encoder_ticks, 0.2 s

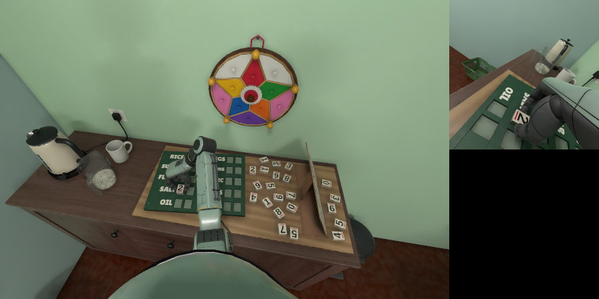R joints 10 24 83 38 -103 -66, 606 37 49, -13 4 -99, 37 93 -1, 16, tips 19 31 149, 21 79 150, 8 54 76, -13 52 67. Torso joints 674. Base. Head -16 49. Camera 105 -22 832, 63 -19 -75, -28 -96 0
2163,2319,2994,2485,880,1302,16,19,31,149,21,79,150,8,54,76,-13,52,67,674,0,0,2048,1861,2602

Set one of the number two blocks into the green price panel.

2163,2319,2994,2485,880,1302,20,20,26,149,21,83,150,8,54,76,-13,52,67,674,0,0,2048,1862,2602
